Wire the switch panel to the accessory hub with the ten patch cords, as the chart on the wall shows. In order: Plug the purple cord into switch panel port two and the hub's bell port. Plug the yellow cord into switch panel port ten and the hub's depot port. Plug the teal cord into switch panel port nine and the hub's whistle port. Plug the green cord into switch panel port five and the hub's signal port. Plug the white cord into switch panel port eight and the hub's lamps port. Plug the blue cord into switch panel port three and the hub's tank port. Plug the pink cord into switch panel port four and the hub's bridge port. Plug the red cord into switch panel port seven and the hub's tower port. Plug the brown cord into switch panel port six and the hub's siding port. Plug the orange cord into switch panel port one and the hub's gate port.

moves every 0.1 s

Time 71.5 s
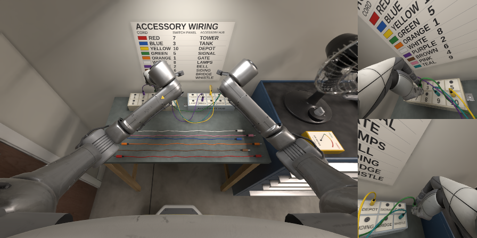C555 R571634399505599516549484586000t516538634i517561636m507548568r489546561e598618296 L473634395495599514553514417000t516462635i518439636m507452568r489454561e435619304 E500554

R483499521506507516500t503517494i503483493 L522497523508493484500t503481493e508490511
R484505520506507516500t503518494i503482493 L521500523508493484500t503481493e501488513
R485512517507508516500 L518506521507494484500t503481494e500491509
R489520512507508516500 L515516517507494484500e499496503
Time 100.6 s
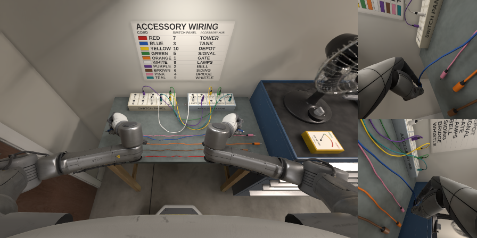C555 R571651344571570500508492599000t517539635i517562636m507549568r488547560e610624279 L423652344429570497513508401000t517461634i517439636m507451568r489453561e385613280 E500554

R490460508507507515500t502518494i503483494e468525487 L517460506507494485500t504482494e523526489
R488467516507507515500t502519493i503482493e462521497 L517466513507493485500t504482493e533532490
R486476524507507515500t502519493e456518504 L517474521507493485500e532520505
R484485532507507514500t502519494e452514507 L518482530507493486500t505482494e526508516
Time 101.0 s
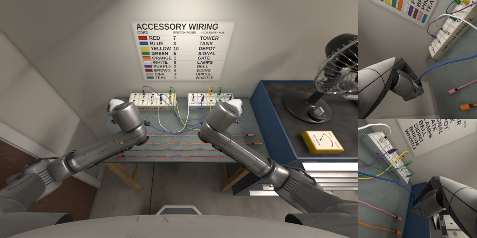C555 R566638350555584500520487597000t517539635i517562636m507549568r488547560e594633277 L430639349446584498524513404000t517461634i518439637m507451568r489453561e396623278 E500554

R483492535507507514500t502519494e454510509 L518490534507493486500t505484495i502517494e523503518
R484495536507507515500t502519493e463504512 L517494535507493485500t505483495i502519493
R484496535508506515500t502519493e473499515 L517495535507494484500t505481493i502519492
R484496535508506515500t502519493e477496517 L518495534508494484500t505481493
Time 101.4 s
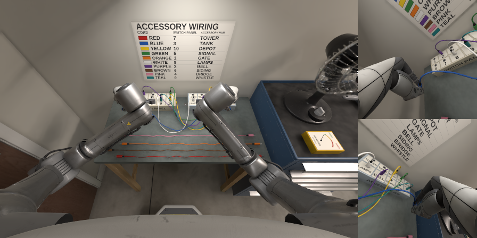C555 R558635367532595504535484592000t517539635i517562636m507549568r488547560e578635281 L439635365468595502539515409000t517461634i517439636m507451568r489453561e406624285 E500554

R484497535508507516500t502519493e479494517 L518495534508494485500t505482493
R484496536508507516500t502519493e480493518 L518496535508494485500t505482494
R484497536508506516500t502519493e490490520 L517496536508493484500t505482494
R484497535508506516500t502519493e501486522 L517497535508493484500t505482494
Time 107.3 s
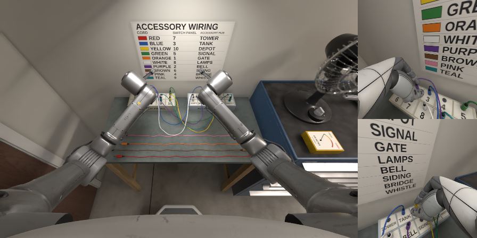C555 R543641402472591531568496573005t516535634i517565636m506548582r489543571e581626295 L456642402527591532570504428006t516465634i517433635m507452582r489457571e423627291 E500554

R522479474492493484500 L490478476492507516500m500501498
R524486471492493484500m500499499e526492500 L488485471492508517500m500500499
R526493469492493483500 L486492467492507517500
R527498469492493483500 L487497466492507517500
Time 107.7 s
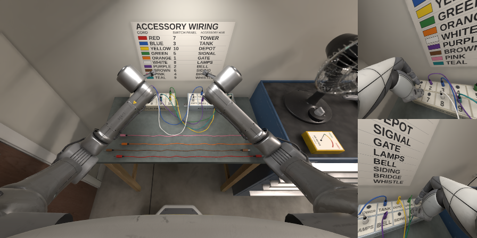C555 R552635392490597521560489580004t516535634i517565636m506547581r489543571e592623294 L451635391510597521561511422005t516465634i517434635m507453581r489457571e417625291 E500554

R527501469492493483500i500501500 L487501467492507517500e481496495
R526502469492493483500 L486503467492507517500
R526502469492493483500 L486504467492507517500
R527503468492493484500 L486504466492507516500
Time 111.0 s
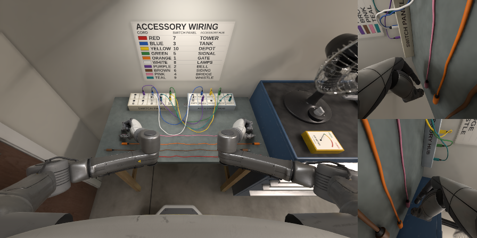C555 R593669350587550500500501600004t516535634i517565636m506547581r489543571e618619277 L431669347413550498502500400005t516465634i517434635m507453581r489457571e401625280 E500554

R500512499500499500500 L501512499
R499510499 L499510499500501500500
R499507499501499500500 L499506499
R500504499 L500503499501501500500
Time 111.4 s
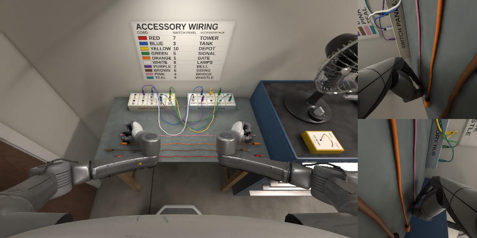C555 R593673350587550500499500600004t516535634i517565636m506547581r489543571e617620276 L431673347413550499501499400005t516465634i517434635m507453581r489457571e402626279 E500554

R500502499500499500500 L500501499
hold
hold
hold
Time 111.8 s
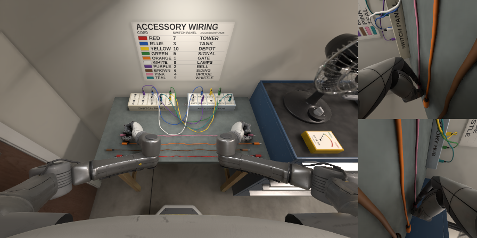C555 R593674350587550502498500600004t516535634i517565635m506547581r489543571e617620277 L431673348413550500500500400005t516465634i517434635m507453581r489457571e402626279 E500554

Rt500504500i500497500 Lt500497500i500502500
Rt501505500i501495500 Lt501495500i500504500
Rt501506500i501495500
Rt501507500i501493500 Lt501494500i501505500
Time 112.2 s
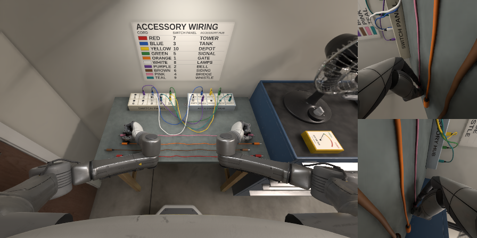C555 R593674350587550502498500600002t516537635i517564636m506547581r489543571e617620277 L431673348413550500500500400003t516463635i517436636m507453581r489457571e403626279 E500554

Rt501503499i501495499 Lt501493499i500503500
Rt501509497i501491497m500500499r500500499 Lt501495498i501503499
Rt502516494i503485494m501500496r500500497 L499501500t501488496i501509496m500500497r500500498
R501501498t502521492i503481492 Lt502482494i503516494r500500497
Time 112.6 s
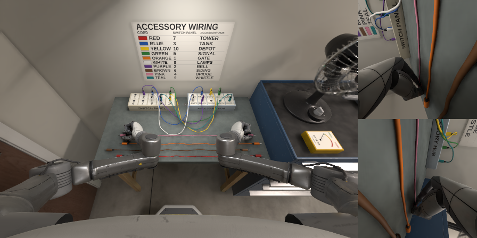C555 R593674350587550502498500600000t516538635i517562636m507547579r489543570e617620277 L431673348413550500500500400001t516462635i517438635m507453580r489457571e403626279 E500554

Rt502520493m500500496r500500497 Lt502480493i503517494m500500496r500500497
Rt502519493m500500497r500500497 Lt502481493i503515494m500500497r500500497
R500501499t502519494m500500497r500500497 Lt502481493i503515494m500500497r500500497
Rt502519494m500500497r500500497 Lt502481493m500500497r500500497
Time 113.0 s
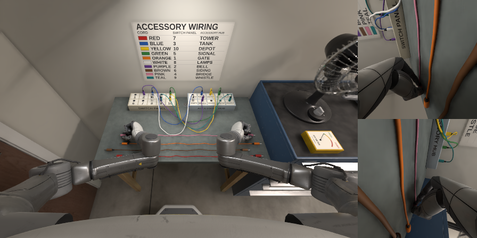C555 R593674350587550502498500600000t517539635i517561636m507547575r489543566e617620277 L431673348413550500500500400000t517461634i518439635m507452575r489457566e403626279 E500554

Rt502519494m500500497r500501497 Lt502482493m500500497r500499497
R500499499t502519493m500500497r500501497 L500499499t502482494m500500497r500499497
R499496499t502519493m500500497r500501497 L502495499t502482494m500500497r500499497
R497488499501501502500t502519493m500500497 L504487500500500497500t502482494i502516494m500500497
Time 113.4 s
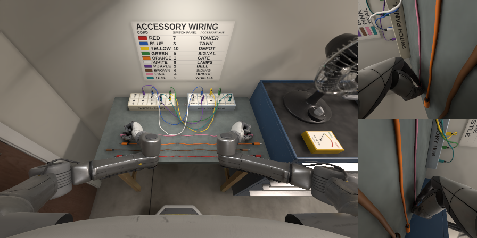C555 R593673350587550502498500600000t517539635i517561636m507547571r489544563e617620276 L431673348413550500500500400000t517461634i518438635m507452572r489456563e402626279 E500554

R494479499502502505500t501514496i502486495m500501497r500501498e504495503 L506476500502498494500t501484495i501514495m500500497r500499498
R492472498504504509500t501509497i502490497e505494503 L508467499504496491500t501490497i500508497m500500497e502503495
R491466499506506512500t501509497r500502499 L509462499505494488500t501488496i502510496m500499498r500499499e509511487
R492464499506507515500t501511496i502488496 L510460499506493486500t501486496i502512496r499499499e515516484
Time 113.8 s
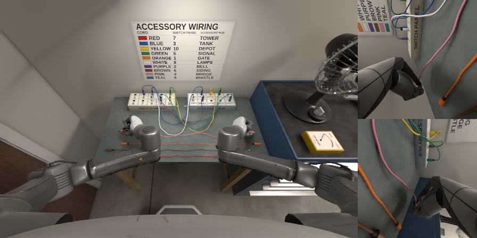C555 R589663350580560500504495600000t517538635i517562636m507548568r489546560e620618276 L435660348421561498505505400000t517461634i517438635m507452568r489455561e403628276 E500554

R492464499506507516500t501513496i502486495 L510459499507493485500t502485495i503514495e521517485
R491464500507507515500t501515495i502485494 L510459501507493485500t502483494i503516494r500499500e523514492
R491464501507507514500t502517495i503483494 L511461505507493485500t502483494i503517494
R490466504507507515500t502519494i503482493 L514467512507493485500t502483494
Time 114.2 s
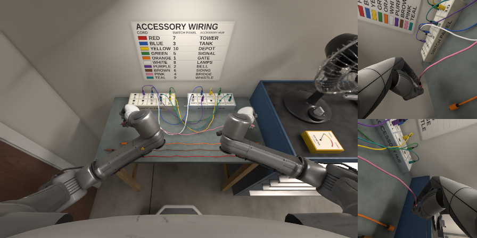C555 R585648350563578499516488598000t517539635i517561636m507548568r489547560e621617276 L440644349438578498518512402000t517460634i518438635m507451568r489453560e412633273 E500554

R489469510507506515500t502520493i503481493 L516474520506493485500t502483494
R488473516507506515500t501516495i503483494 L517481527506493485500t502485495i501515494
R488480522506507515500t501511497i502488496 L517488531507493485500t501491497i500510496
R488486527506507515500t501509497i502490496e485503516 L517493533507493485500t502489497i501511496e521496517
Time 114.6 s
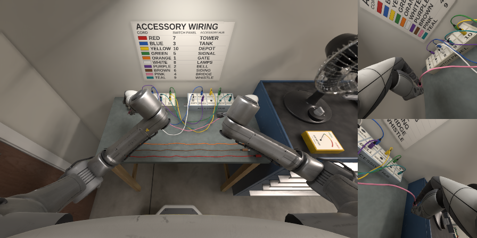C555 R579637357543590502529484594000t517539635i517561636m507548568r489547560e616619279 L448636360458591501532515406000t517461634i518438635m507451568r489453560e423633281 E500554

R488491529507507515500t501510497i502490497e486502514 L516495534507494485500t502487496i502513496
R488494530508507515500t501512496i502489496 L516496534508494484500t502484495i502514495
R489496530508506515500t501514496i502487496 L516496533508494484500t502483494i502516494
R489495530508506515500t501515495i502485494 L516496533508493484500t502482493i502517493
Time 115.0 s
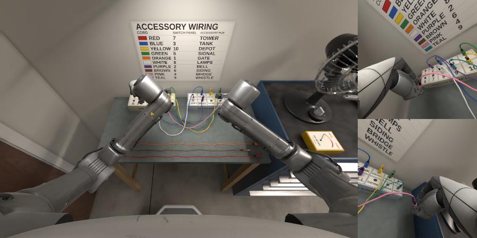C555 R573635370521597507543484589000t516538635i518562636m507548568r489547560e609621284 L456635376479598507544516412000t517461635i517438635m507451568r489453560e432631288 E500554

R489495530507506515500t501517495i502483494 L516496532508493484500t503482494
R489496530507506516500t502518494i503482493 L517496533507494484500t502483494e512491516
R489496529508506516500t502520493i503481493 L516497533507494484500e500487520
R488498529508507515500t502519493 L515497533508493484500e493484521
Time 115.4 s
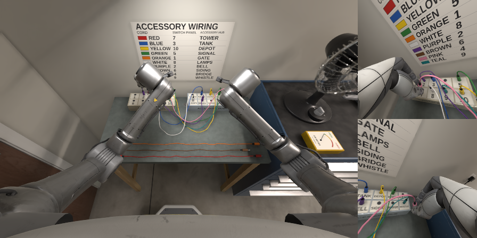C555 R568633382501599514553487584000t517539635i517561636m507548568r489547560e601623289 L464633389499599514555512417000t517461634i517438635m507451568r489453560e437627295 E500554

R489501529508507515500t502519493 L515498532508493484500e492483520
R490508526508507515500t502519493 L515503531508493484500e491485517
R492518522508506516500t502519493 L514512528508494484500e491489513
R495526514508506515500t502519493 L510523521507494484500e493497503
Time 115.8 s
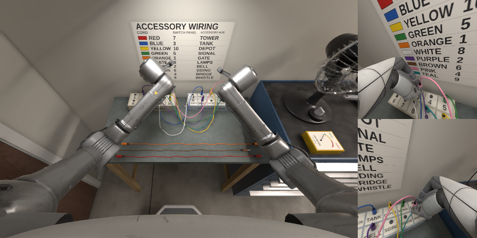C555 R562637396478594526565494576000t517539635i517562636m507548568r489547560e594625290 L472635405522594527567506426000t517461634i517438635m507451568r489453560e434621302 E500554

R499531506507506514500t502518493 L504531511507494485500e498507491
R500530500506505511500t502518493 L501533503506495488500e501512485
R501526498504503506500t502518493 L500530499504497493500t502482494e498509489
R500519497502501502500t501516495i503483494 L499523498e495503496
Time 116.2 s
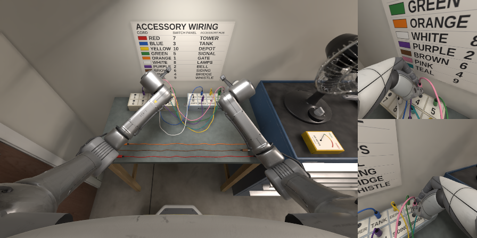C555 R562648399465587534570500571000t517539634i517561636m507548568r489547560e591631282 L474647409534587535572500431000t517461634i517438635m507451568r489453560e433624297 E500554

R499512499t501514495i503485494 L498515499
R499507499t501509498i502490497 L498508499t501487496i502511496
Rt501510498 Lt501491498i501507498
Rt501511497
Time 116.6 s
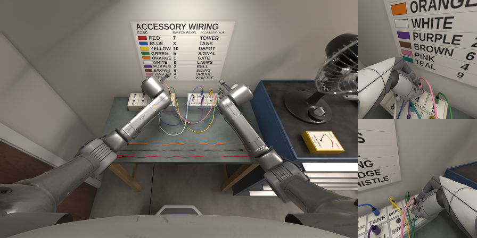C555 R561653399465587535570500571001t516538635i518561636m507548568r489547560e590632281 L474652409535587536572500431000t517461635i517438635m507451568r489453560e432625296 E500554

Rt501511497 Lt501491497
Lt501490497i501509497m500500501
R500500499 L500500500
L500501500
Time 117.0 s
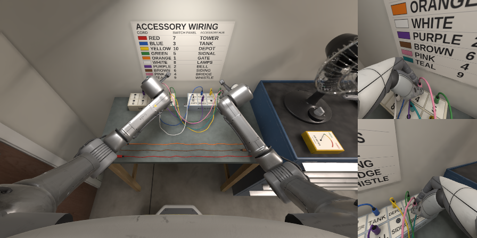C555 R561653399465587535570500571000t516539635i518562636m507548568r489547560e590632281 L474653409535587536572500431000t517461635i517437636m507452568r489453560e432625297 E500554

R500502498 L500503499
R500504498 L499505499
R500506499 L499506499
R500507500 L499507499500500499500
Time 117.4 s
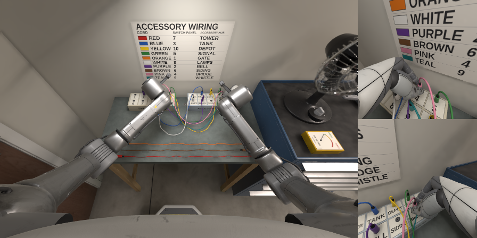C555 R562655399465587535570500571000t516539635i518562636m507548568r489547560e590632281 L474655410534587536572500431000t517461635i517437636m507452568r489453560e433625296 E500554

R500506500t501513496i501487496 L499506499t501489497i502511497
R500503499500501501500t502515496i502486495 Lt501487496i502512496
Rt502516495i503484494 Lt501485495i502514495
Rt502518494i503482493 Lt502483494i503516494
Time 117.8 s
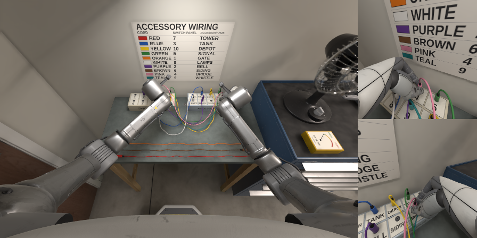C555 R562656399465586536571500570000t517539635i518561636m507548567r489547560e590633280 L474656410535586537572500431000t517461635i517438636m507452568r489453560e433626296 E500554

Rt502520493i503481492 Lt502482494i503517494m500499500
Rt502521492i503480492 Lt502481493i503518493
Rt502521492 Lt502481493
Rt503529488i504472487 Lt503473488i505526488m500500501
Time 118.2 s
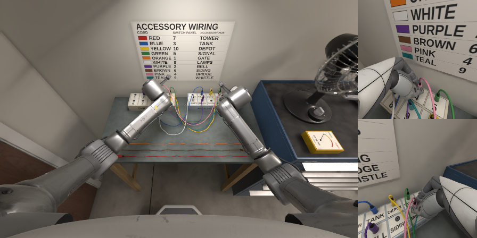C555 R562656399465586536571500570000t517539635i518561636m507548567r489547560e590633280 L474656410535586537572500431000t517460635i517438636m507451568r489453560e433626296 E500554

R500503500t505535484i506465482 L499503499t504467484i506532484
R500505500t505536483i506465481e503499502 L500505499t504466484i507533483
R499507499t504536483e502499501 L500507499t504467484m500499500
R500509499t505536483 L500509499t504467484
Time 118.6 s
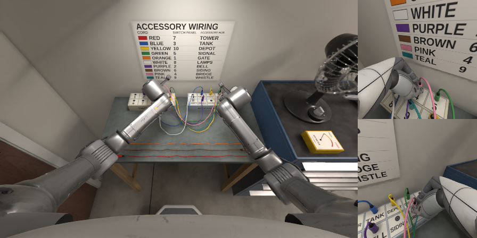C555 R562657399465586536571499570000t517540635i517561636m507548567r489547560e590632281 L474657410535586537572500431000t517459634i517438636m507451568r489453560e433626296 E500554

R499511500t505536483 L500511499t504467484
R499512499t505536483 L499512499t504467484
R500514499t505536483 L499514499t504467484
R500515500t505535483 L500515500t504467484
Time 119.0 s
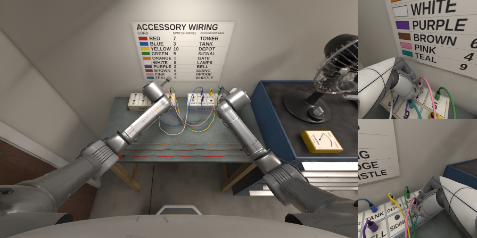C554 R562658400465586537571499570000t517540635i517561636m507548567r489547560e590633281 L475658411535586538572501431000t517459634i517438636m507451567r489453560e434626297 E500554

Rt504535483 L500514500t504467484
Rt504535483 Lt504467484
Rt504535483 Lt504467484
Rt504535483 Lt504467484
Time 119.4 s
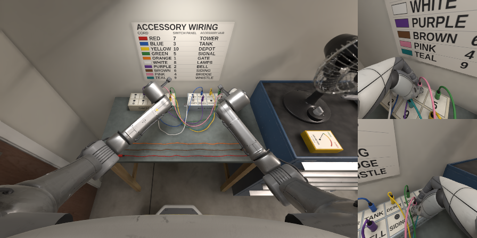C554 R562659400465586537571499570000t517540635i517561636m507548567r489547560e590633281 L475659411534586537572501431000t517459634i517438636m507451567r489453560e434626297 E500554

Rt504535483 Lt504467484
R500507500t504532486i506468484m500500501r500500501 L499507499t503470486i506530485m500501501
R500502499t502518493i503482492m500500505r500498505 L500502499t501484494i503518493m500499504r500502504
R500499499t500502498i500498498m500499510r500497508 L500500500t500500499i501503499m500501506r500501506
Rt499495500i499504500m500499508r500500507 L500500499t499506500i500497500m500501508r500503508
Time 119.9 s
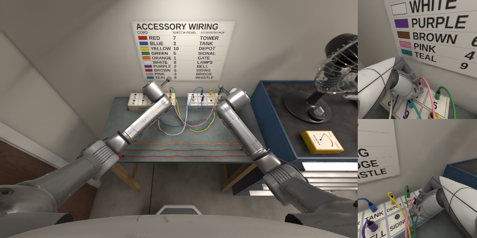C555 R562659399465586536571499570000t517539634i517562636m507546571r489544565e590633280 L475658410534586537573500431000t517460634i517437636m507452570r489455564e434626296 E500554

R501497498t499495500i499504500m500500507r500499506 L499497498i500497500m500501507r500502507
R503493497t499496500m499501506 L497493497t499505500m500500507
R505486496t500498500i500502499m499501506 L494485494i499499499m500500506e491498501
R507476493t500501500i500500499m499501506 L491474491t500501500m500499507r500500501
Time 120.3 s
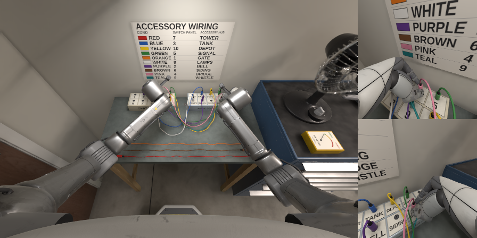C555 R562657398465587536571500570004t516535634i517566636m507545577r489544571e591633279 L474657409535586536572500431006t516465634i517434636m507454577r489457571e432626295 E500554

R509468489499498498500t500501500m500503506 L488465486499501502500t500499500i500501500m499498507
R509464484498497495500i500499500m500502503e518490504 L486461480498502505500m499498503
R510464479496496491500m500501499 L485463473496504509500m500500499
R510468474494494487500 L484470467494506513500
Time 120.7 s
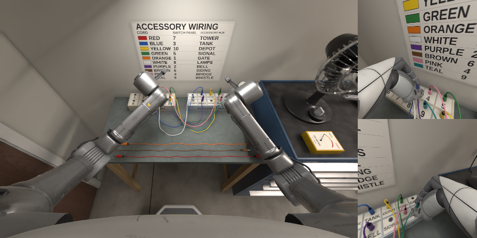C555 R566644392469589534569497572005t516536634i517566635m507548583r489543571e598630279 L469643402531589534571502430006t516465634i517434636m506452583r489457571e426625294 E500554

R510475469493493484500 L483479462493507516500m500501498e479495500
R511484465492492483500 L483487459492507517500m500500498e477496497
R512491462492492483500m500500499 L482494457492507517500e479498494
R513497461492493483500 L482498456492507517500e479499491
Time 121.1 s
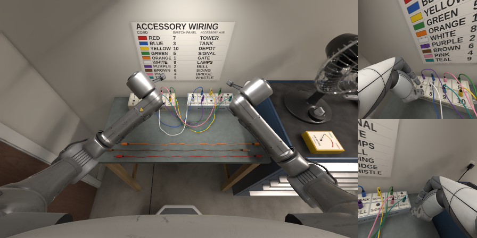C555 R573635376490597521559488580005t516536634i517565635m507547581r489543571e607626277 L460635383510597522561511422005t516465634i517435635m507453580r489457571e416625291 E500554

R513501460492493483500 L482501456492507517500e479499490
R513502460492493483500 L482502457492507517500
R513503460492493483500 L482503456491507517500
R512503461492493483500e521490485 L482503456491507517500
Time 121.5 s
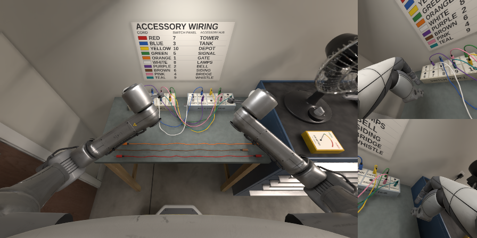C555 R580636359513598512547483587005t516536634i517565635m507548580r489543571e616624270 L452636364487599511549516415005t516465634i517435635m507453580r489457571e407625286 E500554

R512503460492493484500e522489485 L482503456492507517500e495511477
R513503460492493484500 L482503456492507516500e520531459
R513504459492493483500 L482504455492507517500e530537450
R513504459492493483500 L482504455492507518500e523528452
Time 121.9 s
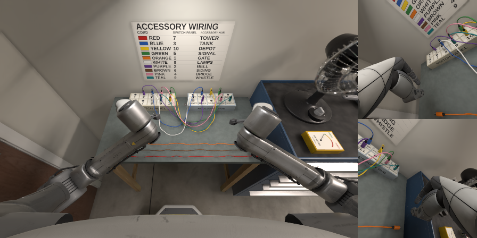C555 R587638342536593505533482593005t516536634i517565635m507548580r489543571e626619262 L444637345465594503536517408005t516465634i517435635m507453580r489457571e412635270 E500554

R513506460492493483500 L482505455492507518500e510517457
R512509462492493483500 L481506455492506517500e500511459
R510517466493493483500e504502474 L482513459493506517500e500509454
R507528473493493483500e492514469 L485525465493507517500e504510447
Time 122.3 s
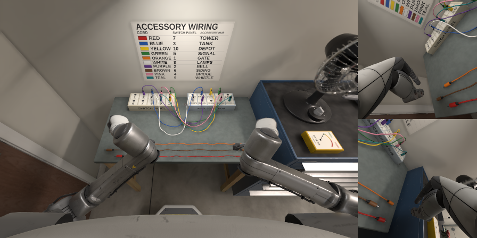C555 R593642327558581501518485597005t516536634i517565635m507548580r489543571e631616253 L436640327443582498523514404005t516465634i517435635m507453580r489457571e414641251 E500554

R504536482492493483500e488516477 L490536474493507518500e511509447
R500541491492493483500e490511492 L496543485493507518500e518507455
R499539497493493484500e489510498 L500543495493507517500e521505467
R498533500493493484500e485513497 L501538499493507516500e512502483
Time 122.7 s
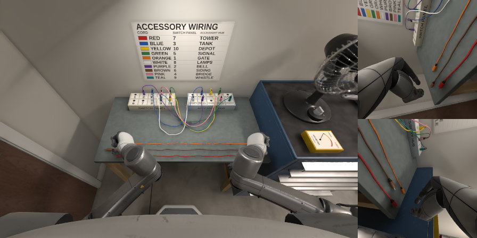C554 R595658323577564501505493600005t516536634i517565635m507548580r489543571e626622248 L433656320424564497510507401005t516465634i517435635m507453580r489457571e421644232 E500554

R498524499494494486500e486512496 L501528498494506514500
R497516498496495489500e488511494 L500518498495505511500
R498508498497497493500e491508493 L499509499497503506500
L499503499499502502500
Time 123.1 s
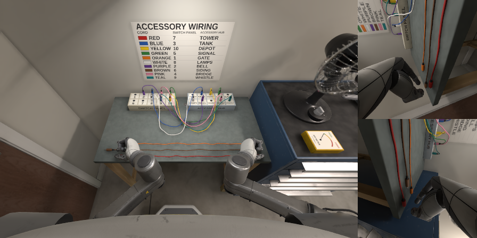C555 R595665322587550502497500600005t516536634i517565635m507548580r489543571e621627245 L433665320414550498502500400005t516465634i517435635m507453580r489457571e421644231 E500554

hold
hold
hold
R499504499 L500504499
